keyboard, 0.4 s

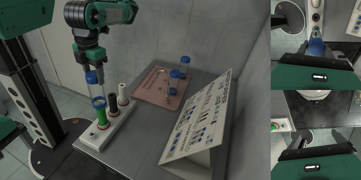R -288 364 172, 0 100 0, -38 0 -93, 110. L -147 326 473, 0 100 1, 78 1 -62, 58. Base. Camera 1429, 0 63 78, 100 1 0

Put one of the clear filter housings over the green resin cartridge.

L> d1 f21 w1 j1 x10
